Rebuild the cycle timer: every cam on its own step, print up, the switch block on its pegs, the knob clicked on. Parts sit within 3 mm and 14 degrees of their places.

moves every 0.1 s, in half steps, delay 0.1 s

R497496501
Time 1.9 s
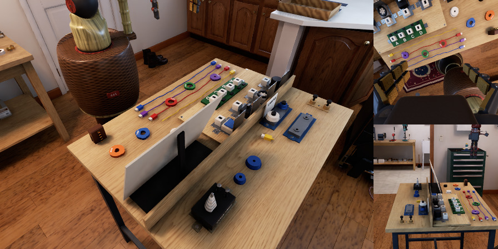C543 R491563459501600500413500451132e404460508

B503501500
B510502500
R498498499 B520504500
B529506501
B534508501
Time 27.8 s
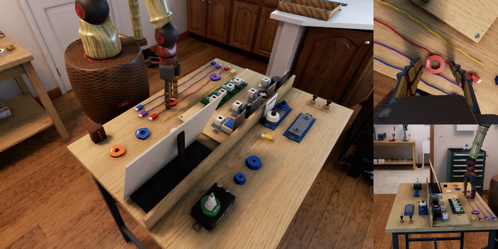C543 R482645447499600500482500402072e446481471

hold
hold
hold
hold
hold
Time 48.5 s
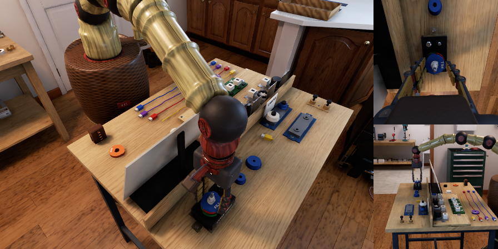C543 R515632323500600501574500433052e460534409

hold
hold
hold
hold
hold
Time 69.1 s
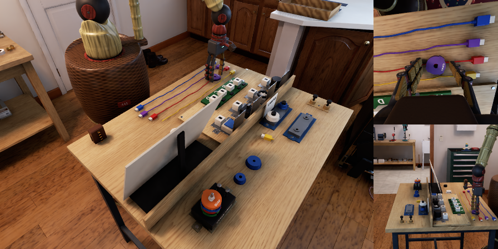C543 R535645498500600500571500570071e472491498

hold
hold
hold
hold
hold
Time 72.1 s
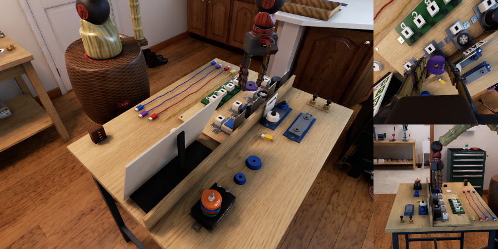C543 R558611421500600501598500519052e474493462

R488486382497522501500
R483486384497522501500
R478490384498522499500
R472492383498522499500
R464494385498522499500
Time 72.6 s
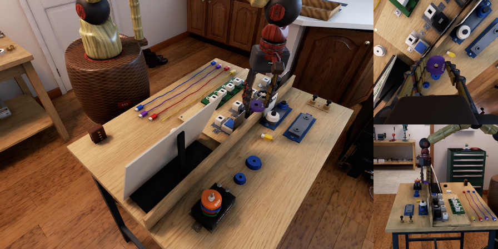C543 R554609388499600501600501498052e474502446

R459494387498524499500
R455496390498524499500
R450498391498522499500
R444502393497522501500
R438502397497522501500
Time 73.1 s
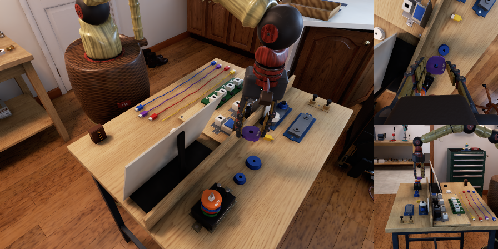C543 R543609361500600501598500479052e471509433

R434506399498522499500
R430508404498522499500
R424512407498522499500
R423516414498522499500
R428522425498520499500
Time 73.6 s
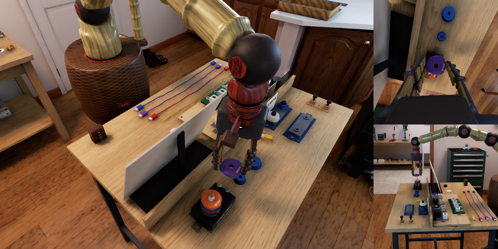C543 R523612331500600501590500457052e462521416

R447528450499514502500
R468528475499510502500
R485518495
R495502502
hold
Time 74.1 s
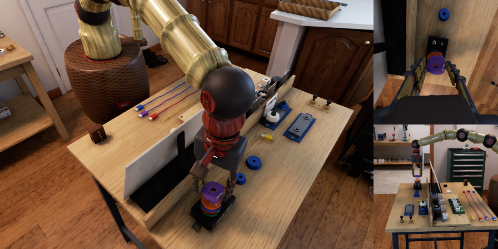C543 R515619324500600500586500450052e459527411

hold
hold
hold
R496502504
R496506504
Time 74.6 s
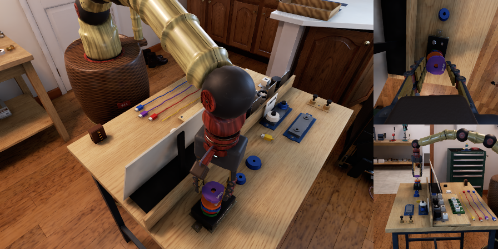C543 R515619324500600500586500450052e459527411

R496514504
R496518503
R496518503
R496512503
R496510503
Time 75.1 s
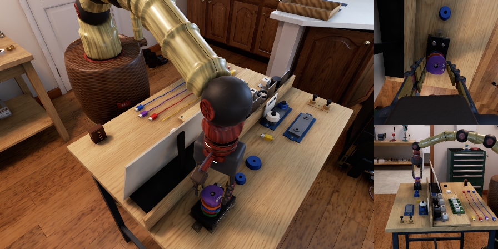C543 R515624324500600500586501450052e460529410

R496510503
R496516503
R496520503
R496522503500500500500
hold
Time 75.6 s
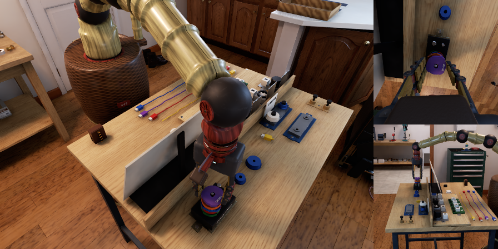C543 R515625324499600500586501450052e460530410

hold
hold
R496496503
R496496503500500500500
hold
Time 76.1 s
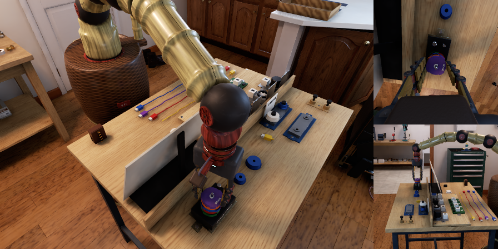C543 R515627324499600500586501450052e460530410

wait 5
R496496503500500500514
hold
hold
hold
hold
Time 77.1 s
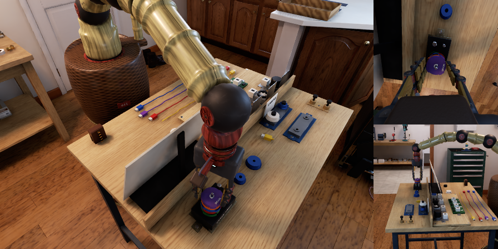C543 R515627324499600500586501450052e460530410

hold
hold
hold
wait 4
R496496504
R494496504499500497500
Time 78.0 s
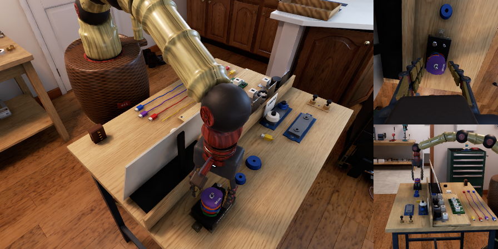C543 R515627324499600500586501450066e460529410

hold
hold
hold
R499474502
R498450499500502500503
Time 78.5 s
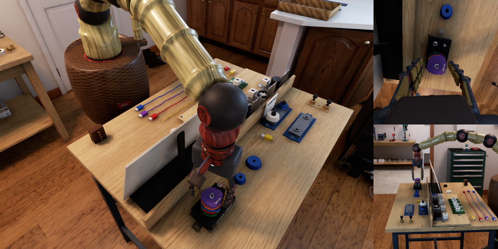C543 R515627325500600500586500450066e459528411

R497416501500512500500
R493396505500522500500
R489380508500530500500
R483380512500536500503
R473384518500536500500
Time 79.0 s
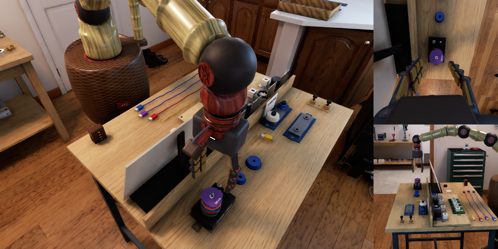C543 R514605325500600500578500438069e458519414

R463386524502536501500
R448396536502536501500
R431412548502536501500
R416436559500536500500
R407462567502538501500
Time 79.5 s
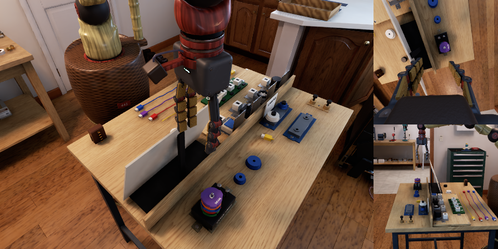C543 R501575334501600499550499413069e445492428

R402490569502538501500
R403510567502536501500
R405528568502536501500
R407538567501536503500
R408546566501536503500
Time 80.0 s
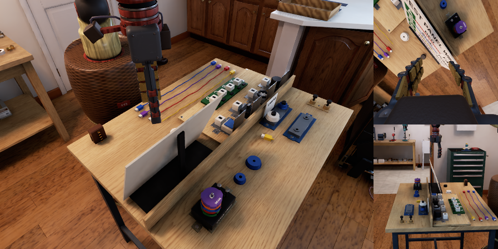C543 R476577353501600499517499401069e429476445

R411550565502536501500
R414554564502536501500
R416558560502536501500
R416562559502536501500
R418566559502536501500
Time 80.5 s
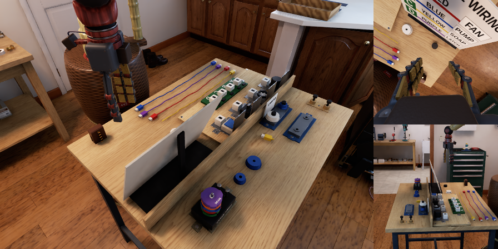C543 R455591368501600499486499401069e421471454

R421568559501536503500
R424568558501536503500
R424570558501536503500
R425570556500536500500
R427570555500534500500
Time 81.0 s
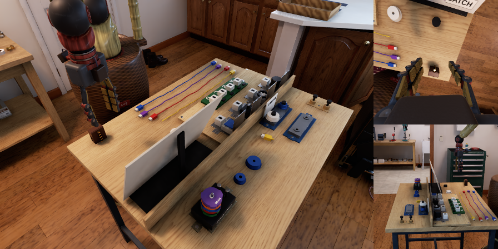C543 R432613385500600500450500413069e413472459

R433564549499532502500
R449550539501524503500
R466534528502516501500
R484516514500508500500
R495502506499504502500
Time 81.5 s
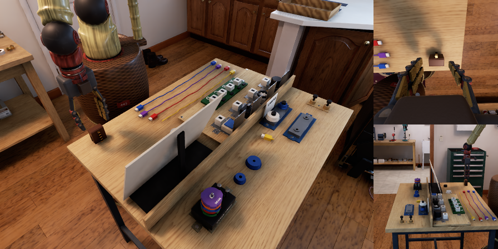C543 R418627395501600500432501427069e409474457

hold
hold
hold
hold
R500498500
R503498499
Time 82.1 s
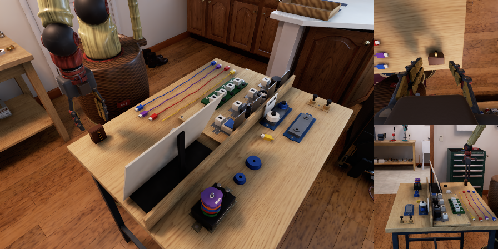C543 R418627395500600500431500428069e409474457

hold
hold
hold
R499514502500498500500
R499530497
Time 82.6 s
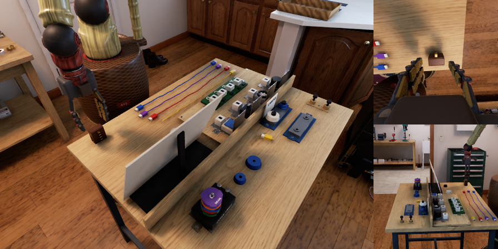C543 R418627394500600500431500428069e410475456

R499544497
R500548500
R498544504
R498532504
R498516504
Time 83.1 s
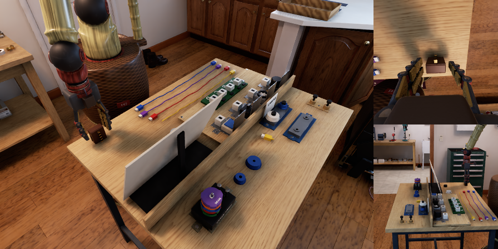C543 R418639394500600500432500427069e411480448

hold
hold
hold
hold
R499498502500500500465
hold
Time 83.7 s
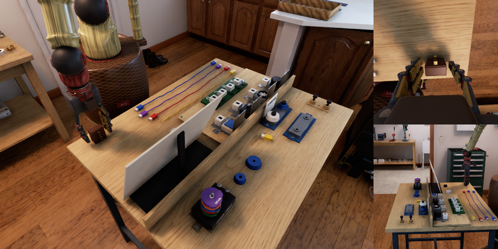C543 R418641394500600500432500427069e411482446

hold
hold
hold
hold
hold
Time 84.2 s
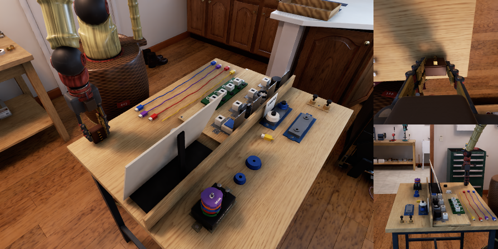C543 R418641394500600500432500427047e411482446

hold
hold
hold
hold
hold
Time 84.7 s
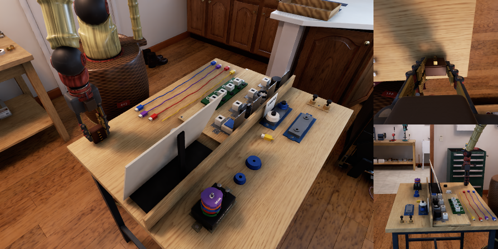C543 R418641394500600500432500427047e411482446

R502476501500502500500
R508452497500506500500
R523426489500516500500
R539412480500524500500
R554404469500528500500
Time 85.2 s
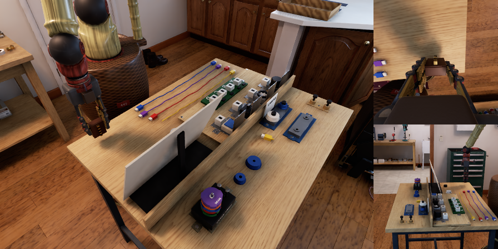C543 R423627391500600500424499435046e412475455

R563406465501528498500
R569410461501530498500
R572414460500530500500
R574418457500530500500
R576420456501528498500
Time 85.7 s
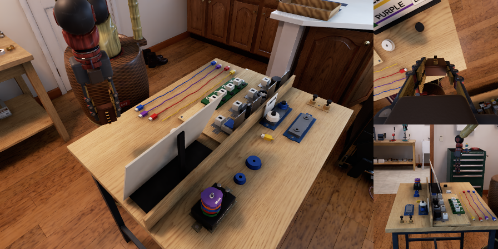C543 R442604381499600500409499458046e416470460

R578424457501528498500
R581426456498530499500
R582430454498530499500
R584432453498528499500
R585438451501528498500
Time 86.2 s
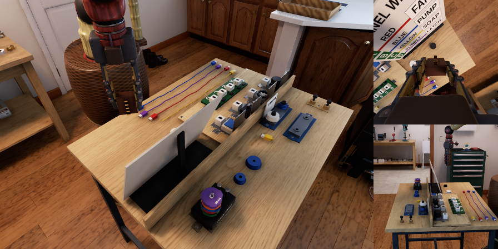C543 R464585368499600500401499484046e424471455

R588442450501530498500
R591450450498530499500
R593456449498530499500
R594464447498528499500
R595474445499528497500
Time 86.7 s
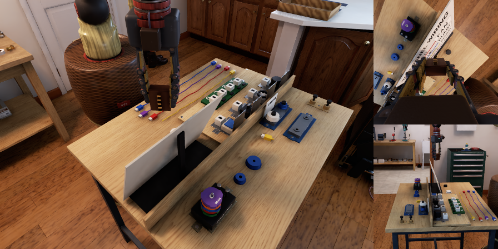C543 R490572354499600500401499512046e437479442

R597492446499530497500
R595512445498530499500
R589538449498528499500
R579562455498528499500
R563584465496528498500
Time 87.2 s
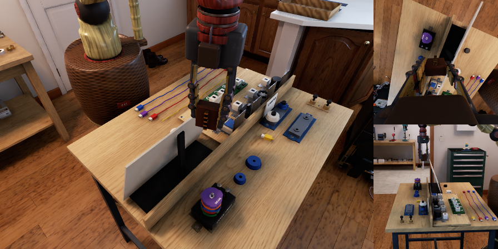C543 R513577341499600501407499536046e452496428

R546598472497530496500
R530606481497530496500
R517610488498528499500
R507606495498526499500
R501594498498522499500
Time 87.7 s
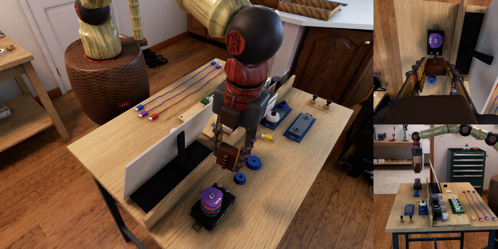C543 R525607334499600501421499562046e463518418

R497570501499514497500
R496552503499506497500
R495540502498502499500
R495532502
R497518501500500500500
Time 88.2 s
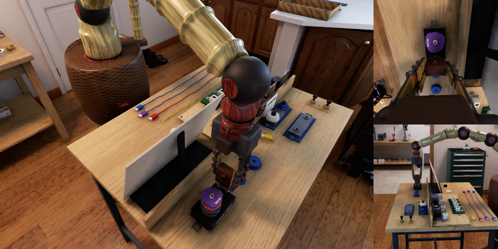C543 R525622334500600500426500567046e464523417

hold
R496496503
hold
hold
hold
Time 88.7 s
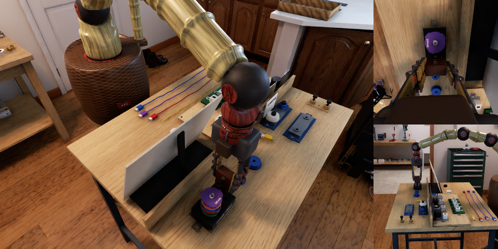C543 R525623334500600500426500567046e464524416

R495496502
hold
R494496504
hold
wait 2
R496496498
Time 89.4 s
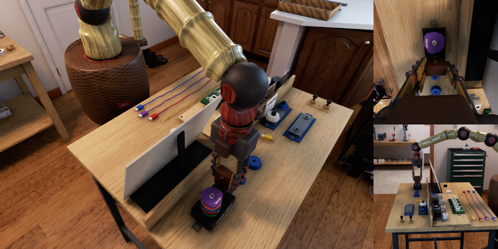C543 R524623335500600500426500567046e464523416

R493498496
R493502496
R494506499
R495508502
R496506503
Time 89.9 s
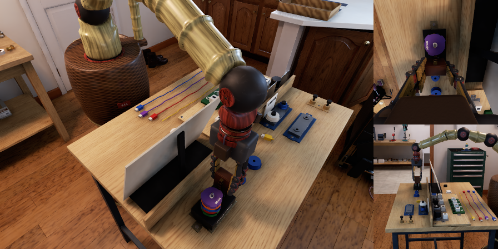C543 R524624333500600500426500567046e464525416

R496506503
R496506503
R496508503
R496508503
R497506501
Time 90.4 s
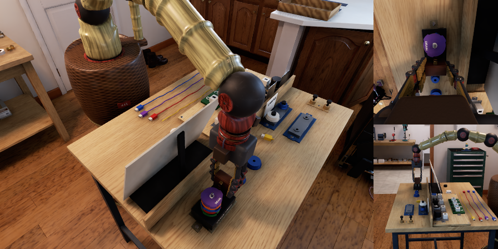C543 R524628334500600500426500567046e464526415

R497506501
R496506503
R496506503
R496506503
R495506502
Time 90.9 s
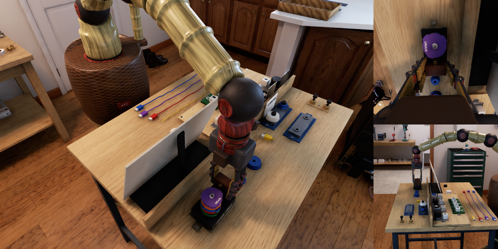C543 R524630334500600500426500567046e464527415

R495506502
R496506503
R496508503
R496508503
R496504503
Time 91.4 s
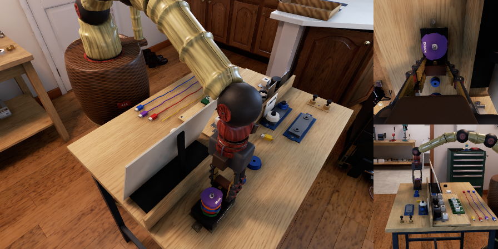C543 R524633334500600500426500567046e465529415

hold
hold
R497502501500500500514
hold
hold
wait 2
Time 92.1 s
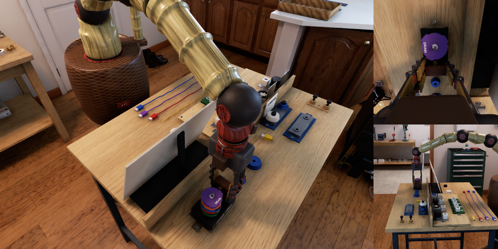C543 R524633333500600500426501567048e465529414

hold
R494498504
R494496504500500500500
hold
hold
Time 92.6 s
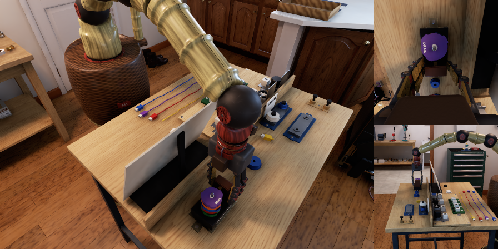C543 R524634334500600500426500567061e465529414

R497474501
R497450501500500500493
R497418501500494500500
R492400503500488500500
R485384499500480500500
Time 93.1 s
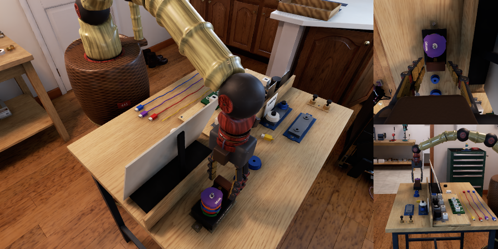C543 R524625334500600500425500566061e464525416

R473384500500474500500
R462386499501472498500
R451390500503470499500
R439396505502470501500
R433402509502470501500
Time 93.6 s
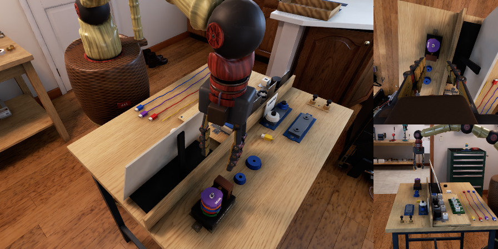C543 R515593333501600500410501544054e455505421

R422410517500472500500
R413424525500472500500
R404442539502470501500
R402464551502470501500
R405496559501470503500
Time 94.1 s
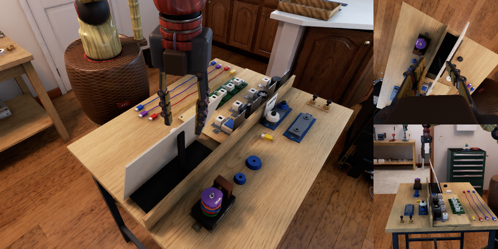C543 R495574339501600500402501520054e443489430

R413526566501470503500
R427556564502470501500
R441574560502472501500
R450588553502472501500
R460596547500470500500
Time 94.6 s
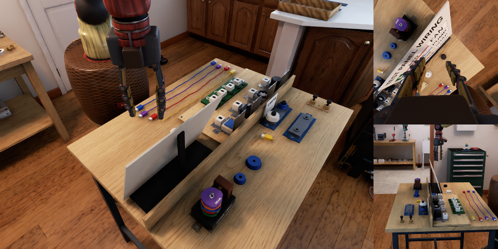C543 R474584355500600500400500493054e430477444

R468602542500470500500
R473604536500470500500
R477606528500472500500
R479608523500472500500
R482606518500472500500
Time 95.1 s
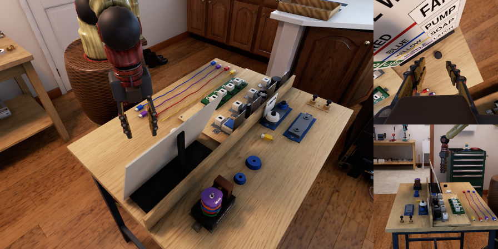C543 R466615366500600500407500463054e430483441

R486596515500474500500
R488574510500480500500
R492550507498486499500
R496520503
hold
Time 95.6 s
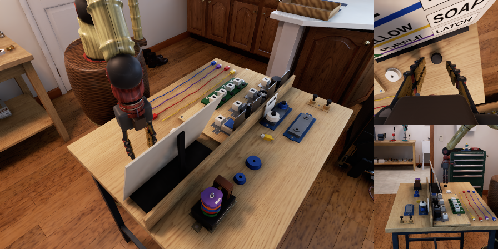C543 R463636368500600500416500446054e433491434

R497496501500500500500
hold
R498500499
R501510494
R501524489
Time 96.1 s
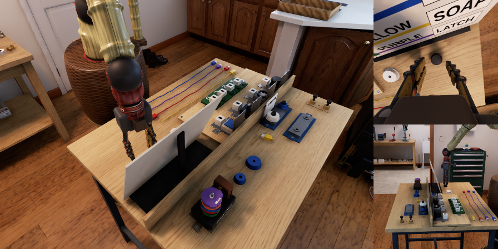C543 R463637368500600500416500446054e433492433

R500532491
R499532497
R499518502
hold
hold
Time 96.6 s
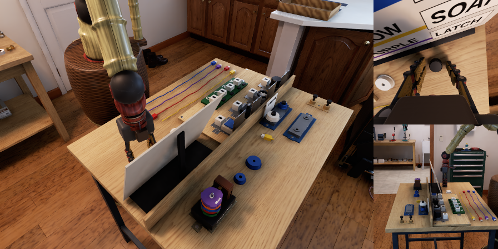C543 R463645366500600500416500446054e435496429

hold
hold
hold
R498498499
R500498500
R500496500
